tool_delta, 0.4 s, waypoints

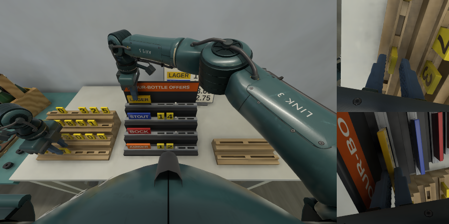R -141 337 396, 0 100 -1, 0 -1 -100, 7. L -439 466 218, 0 100 0, 0 0 100, 22. Base. Head 0 48. Camera 530, 0 74 67, 100 0 0

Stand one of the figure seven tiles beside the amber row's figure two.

R500501515501500500493 L499500509500499500478 B500500500
